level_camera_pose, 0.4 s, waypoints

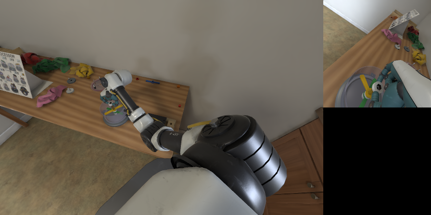R -298 567 452, -4 99 -12, -96 0 27, 11, tips 17 28 106, 18 65 108, 6 45 64, -10 42 58, -22 41 52. Base. Head -43 53. Camera 690, 0 80 61, 100 0 0
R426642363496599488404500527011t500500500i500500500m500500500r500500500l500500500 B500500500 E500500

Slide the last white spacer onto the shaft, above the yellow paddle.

R425643364498600496404499528000t500502499i500495498 E501500
